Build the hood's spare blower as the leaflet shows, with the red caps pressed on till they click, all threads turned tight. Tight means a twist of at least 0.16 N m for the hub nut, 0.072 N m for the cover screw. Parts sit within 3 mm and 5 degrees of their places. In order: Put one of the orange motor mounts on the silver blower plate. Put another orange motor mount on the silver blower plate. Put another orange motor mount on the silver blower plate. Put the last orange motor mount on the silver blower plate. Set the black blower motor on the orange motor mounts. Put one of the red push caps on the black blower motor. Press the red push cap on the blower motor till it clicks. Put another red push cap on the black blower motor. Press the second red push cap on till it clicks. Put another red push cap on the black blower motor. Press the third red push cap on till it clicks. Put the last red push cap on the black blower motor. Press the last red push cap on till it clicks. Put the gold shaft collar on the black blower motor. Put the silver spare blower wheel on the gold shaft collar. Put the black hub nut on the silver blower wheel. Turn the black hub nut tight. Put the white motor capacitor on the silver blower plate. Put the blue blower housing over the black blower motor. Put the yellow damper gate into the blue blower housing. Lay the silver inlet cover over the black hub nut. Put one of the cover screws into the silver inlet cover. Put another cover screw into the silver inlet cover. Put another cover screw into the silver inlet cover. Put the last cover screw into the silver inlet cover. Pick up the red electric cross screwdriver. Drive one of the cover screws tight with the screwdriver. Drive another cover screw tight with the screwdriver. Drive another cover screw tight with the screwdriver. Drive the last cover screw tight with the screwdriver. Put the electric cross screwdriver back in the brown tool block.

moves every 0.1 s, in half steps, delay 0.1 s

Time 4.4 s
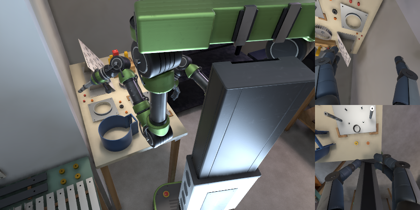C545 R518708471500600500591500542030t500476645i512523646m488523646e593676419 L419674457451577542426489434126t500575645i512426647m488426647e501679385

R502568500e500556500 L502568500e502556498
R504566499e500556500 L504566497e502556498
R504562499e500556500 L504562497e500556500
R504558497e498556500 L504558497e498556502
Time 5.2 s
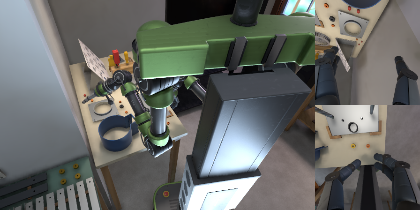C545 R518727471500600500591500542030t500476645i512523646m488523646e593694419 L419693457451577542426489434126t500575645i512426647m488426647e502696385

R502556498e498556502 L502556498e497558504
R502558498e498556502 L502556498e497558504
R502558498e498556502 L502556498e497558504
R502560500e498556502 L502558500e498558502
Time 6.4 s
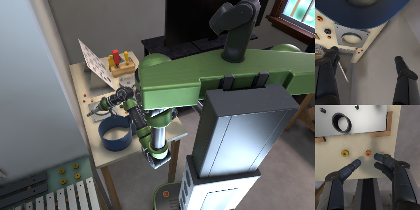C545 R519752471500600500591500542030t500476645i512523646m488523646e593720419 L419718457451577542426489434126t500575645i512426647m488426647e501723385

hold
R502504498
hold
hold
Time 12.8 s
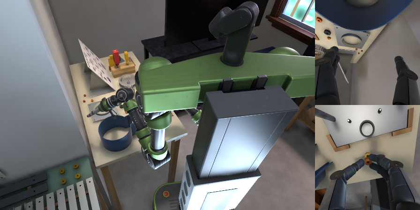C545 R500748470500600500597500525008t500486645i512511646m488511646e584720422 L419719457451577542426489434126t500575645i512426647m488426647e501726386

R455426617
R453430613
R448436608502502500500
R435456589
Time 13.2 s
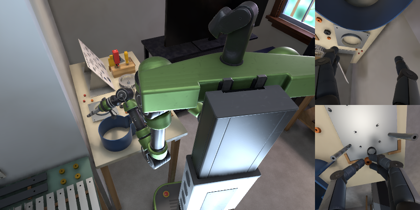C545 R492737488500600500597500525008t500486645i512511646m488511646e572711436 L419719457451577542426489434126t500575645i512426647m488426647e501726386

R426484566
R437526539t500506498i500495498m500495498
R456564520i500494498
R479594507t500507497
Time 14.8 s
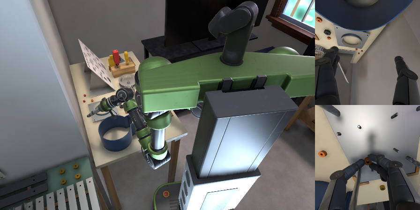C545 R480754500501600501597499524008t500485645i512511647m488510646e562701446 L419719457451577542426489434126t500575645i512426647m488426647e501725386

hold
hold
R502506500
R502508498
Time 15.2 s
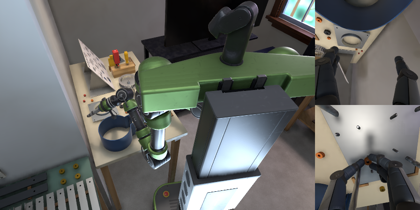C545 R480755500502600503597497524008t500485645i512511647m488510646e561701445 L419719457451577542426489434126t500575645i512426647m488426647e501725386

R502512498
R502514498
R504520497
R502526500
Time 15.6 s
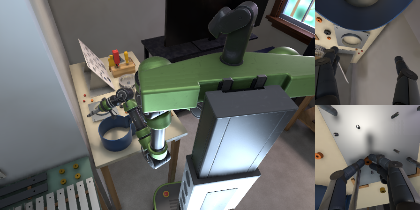C545 R480756500503600503597497524008t500485645i512511647m488510646e561701445 L419719457451577542426489434126t500575645i512426647m488426647e501725386

R502530500
R502528500
R502520500
hold
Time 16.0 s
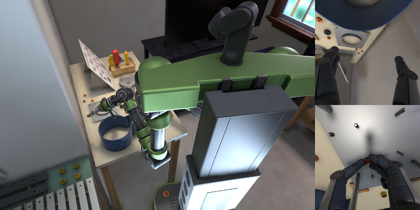C545 R480761500503600503597497524008t500485645i512511647m488510646e561701445 L419719457451577542426489434126t500575645i512426647m488426647e501725386

R504506497
Rt500505498i500494497m500496498
Rt500506498m500495498
Ri500493497
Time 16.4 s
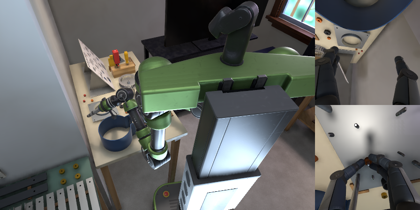C545 R480761500502600503597497524008t500486645i512510646m488510646e561701445 L419719457451577542426489434126t500575645i512426647m488426647e501725386

Rt500505499i500495498m500496499
Rt500502500i500498500m500499500
Rt500499500i500501500m500501500
Rt500498500i500502500m500502500
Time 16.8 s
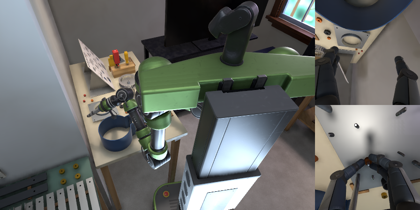C545 R480761500502600503597497524008t500486645i512511647m488511647e561701445 L419719457451577542426489434126t500575645i512426647m488426647e501725386

Rt500496500i500503500m500503500
Rt500495500i500504500m500504500
Rt500492501i500507500m500508500
Rt500491501m500509500
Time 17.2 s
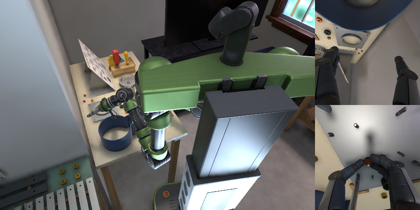C545 R480761500502600503597497524014t500483644i512515647m488514646e561701445 L419719457451577542426489434126t500575645i512426647m488426647e501725386

Rt500491501m500509500
Rt500492501m500503500
Rt500493502m500499501
Rm500498500
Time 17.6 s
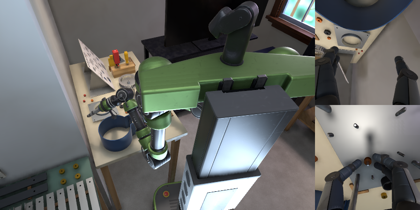C545 R480761500502600503597497524027t500477645i512520647m488522646e561701445 L419719457451577542426489434126t500575645i512426647m488426647e501725386

hold
R502506498m500499500
Rt500497502
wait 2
R502496498t500497501 L507506507496504501500t500496500i500504500m500504500
R502484498 L512512517490508499500t500488500i500512500m500512500
R502468498 L524522531479518497500t500488500i500512500m500512500
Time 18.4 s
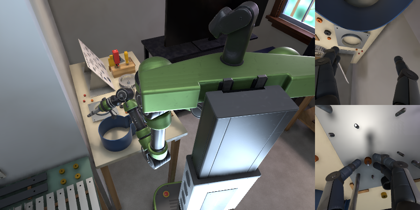C545 R480760500502600503597497524028t500475646i512520647m488520647e561701446 L419719458452577542425488435126t500572646i512429647m488429647e501725386

R504450497t500502500 L532530544471526496500t500489500i500511500m500511500
R508436499t500505499 L539538551465532493500t500489500i500511500m500511500
R518426498500504500500 L542540557463534493500t500489500i500511500m500511500
R538414499500508500500 L544542559464536491500t500489500i500511500m500511500
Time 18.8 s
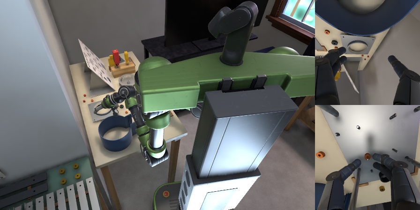C545 R481753500502600503597497524026t500477646i512520647m488520647e561701445 L424724464459584535417481448095t500557646i512445647m488445647e499726389

R561404500500512500500 L545542561466538488500t500489500i500511500m500511500
R581398499500514502500 L544542559466540488500t500489500i500511500m500511500
R593398500500518502500 L542542559468540486500t500489500i500511500m500511500
R607408498500520500500 L542542559470540486500t500489500i500512500m500512500
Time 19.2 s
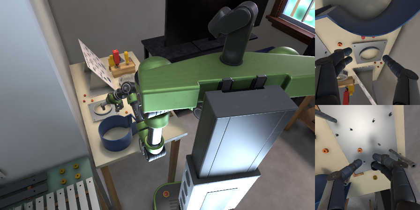C545 R489738500501600503598498518024t500479646i512520647m488520647e566705444 L431731474470592525407478470068t500543646i512458647m488458647e496725395

R617422498498522500500 L543542561470540484500t500488500i500512500m500512500
R629444499498524500500 L543542561472542484500t500488500i500512500m500512500
R637464500498526500500 L543542561474542483500t500496499i500503499m500503499
R643482499498528500500 L542542559475542481500t500485495i500512497m500512497
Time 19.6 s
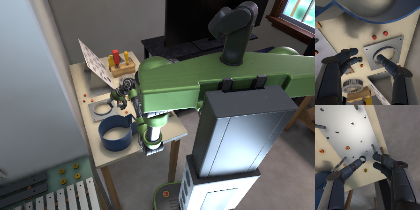C545 R507726500501600503600499506024t500479646i512520647m488520647e574710442 L437738483483597514402483494040t500529646i512472647m488472647e494724402

R645492501498528500500 L542544559477542481500t500496499i500503499m500503499
R645498501498528500500 L540552555479540481500t500486496i500511498m500511498
R643502501498528500500 L535560550481536482500t500502502i500500501m500500501
R643504499498528500500 L527558535488526487500t500494499i500505499m500505499
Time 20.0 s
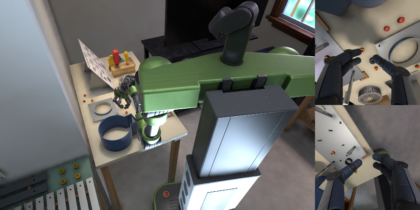C545 R530724501500600502600500491024t500479646i512520647m488520647e585716438 L444745492495600504402494518021t500518643i512480645m488480645e491723410

R643504499498528500500 L517552518t500506503i500497502m500497502
R643508499500528498500 L509534507497506496500i500497501m500497501
R643512499500526498500 L504518499500502498500
R643520499500526498500
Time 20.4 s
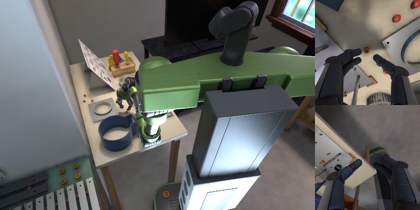C545 R552724501500600501597500476024t500479646i512520647m488520647e596720433 L447753496500600500404500527028t500523646i512478646m488478646e491722413

R639526499498526500500 Lt500501500
R631530498498526500500
R619532498498524500500
R593528498500518500500
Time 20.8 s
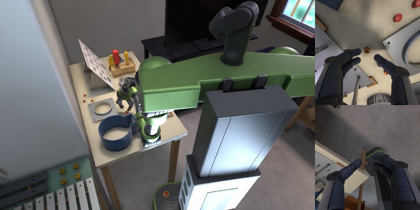C545 R573728501499600500593501463024t500479646i512520647m488520647e604723426 L447753496500600500404500527030t500524646i512477646m488477646e491722412

R564522499500512498500
R536514499
R518508500500504498500
L500502500
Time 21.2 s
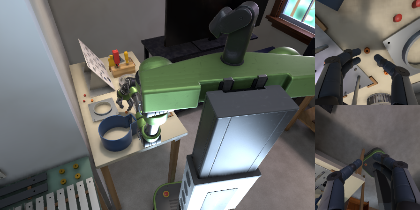C545 R584731501500600500590500456024t500479646i512520647m488520647e607724422 L447753496500600500404500527030t500524646i512477646m488477646e491722412

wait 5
L500502498
R498502498
hold
hold
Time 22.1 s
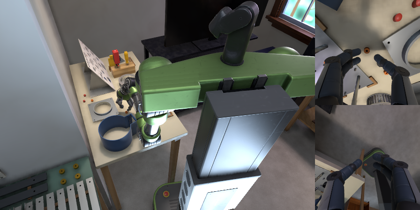C545 R584731501500600500590500456024t500479646i512520647m488520647e607724421 L446753496500600500404500527030t500524646i512477646m488477646e491722413

hold
hold
L500512500
L500524500
L498540502
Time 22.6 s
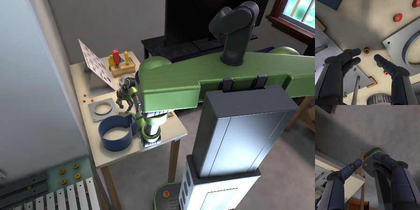C545 R584732501500600500590500456024t500479646i512520647m488520647e607724421 L446754496500600500404500527030t500524646i512477646m488477646e491722413

L498550502
L498550500
L500542498
L502526498
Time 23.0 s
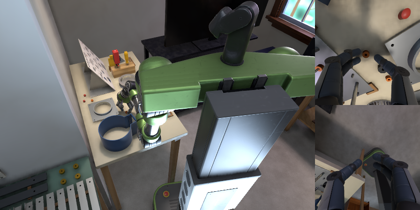C545 R584732501500600500590500456024t500479646i512520647m488520647e607724421 L446761496500600499404500527030t500524646i512477646m488477646e491722412

R502500498 L502514498
hold
hold
hold
Lt500496500i500503500m500503500
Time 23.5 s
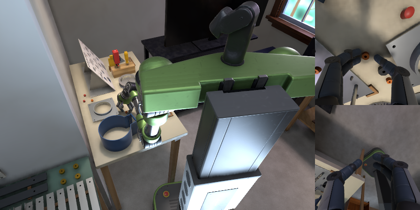C545 R584731501500600500590500456024t500479646i512520647m488520647e607724422 L446762496499600500404499527030t500524645i512477646m488477646e491722411

Li500504500m500504500
Lt500495500
Lt500495500i500504500m500504500
Lt500495500i500504500m500504500
Lt500495500i500504500m500504500
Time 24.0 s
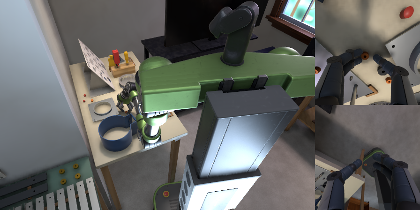C545 R584731501500600500590500456024t500479646i512520647m488520647e607724422 L446762497499600500404499527023t500522646i512481646m488481646e491722411

Lt500495500i500504500m500504500
Lt500495500i500504501m500504501
Lt500494500i500504501m500504501
Lt500494500i500505500m500505500
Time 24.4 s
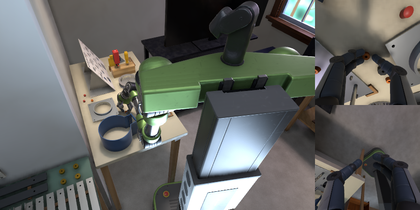C545 R584731501500600500590500456024t500479646i512520647m488520647e607724422 L446762497499600500404499527016t500519646i512486647m488486647e491722411

Lt500494500i500506500m500506500
Lt500499500i500506500m500506500
Lt500497499i500502499m500502499
Lt500493497i500503498m500504498
Lt500490496i500505497m500505497
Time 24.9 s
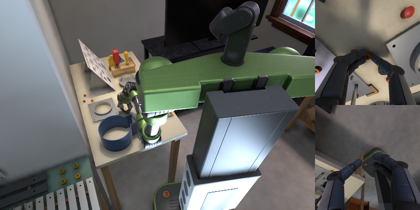C545 R584731501500600500590500456024t500479646i512520647m488520647e607724422 L446762497500600500404499527009t500516646i512490647m488490647e491722411

Lt500490496i500506497m500506497
hold
hold
L502498498
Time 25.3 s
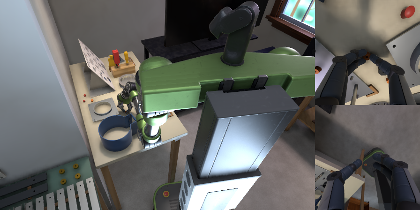C545 R584731501500600500590500456024t500479646i512520647m488520647e607724422 L446762497500600500404500527007t500513645i512490646m488490646e491722411

L502484498
L504464499500502500500
L509442505500506500500
L522424517502518500500
L540414529500530500500
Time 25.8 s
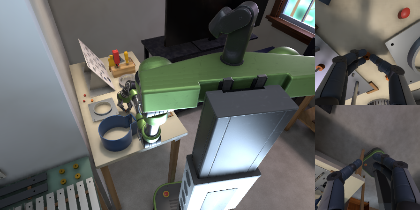C545 R584731501500600500590500456024t500479646i512520647m488520647e607724422 L446758497500600500404500528007t500513645i512490646m488490646e491722412

L554408541500540500500
L563408548500546500500
L566406552500548500500
L566406552500550500500
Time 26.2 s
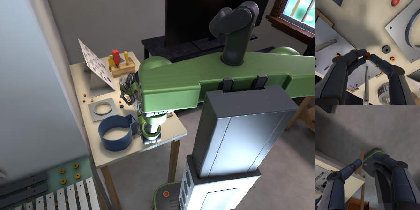C545 R584731501500600500590500456024t500479646i512520647m488520647e607724422 L453744502500600500411500545007t500513645i512490646m488490646e491721417

L566406552500550500500
L566410552500550500500
L563428550500548500500
L559456547500544500500
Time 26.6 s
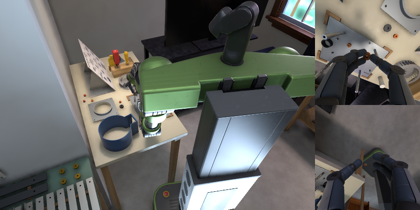C545 R584731501500600500590500456024t500479646i512520647m488520647e607724422 L464730511499600500426500567007t500513645i512490646m488490646e492717425

L547504536500536498500
L533550524500526498500
L518594512
L509620505
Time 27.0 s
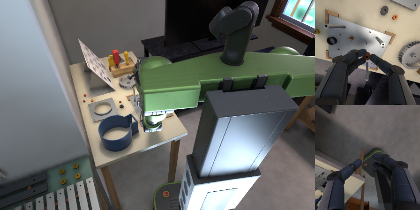C545 R584731501500600500590500456024t500479646i512520647m488520647e607724421 L472727518500600499442500581007t500513645i512490646m488490646e493715430

L502626500
L502618498
L501592496
L502566498
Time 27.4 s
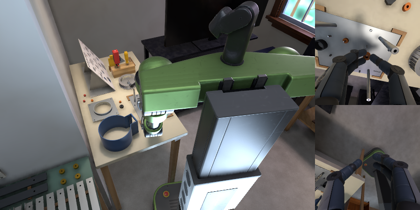C545 R584731501500600500590500456024t500479646i512520647m488520647e607724421 L473745518500600499444501583007t500513645i512490646m488490646e494718423

L500538498
L500520498
hold
hold
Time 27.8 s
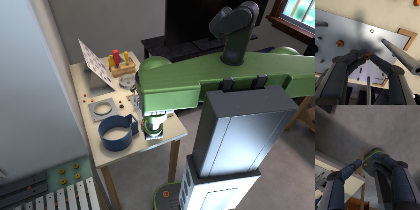C545 R584731501500600500590500456024t500479646i512520647m488520647e607724421 L473753518500600500444500583007t500513645i512490646m488490646e495719421

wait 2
L500502498
L499504496498500498500
L499506496
L499506496496500497500
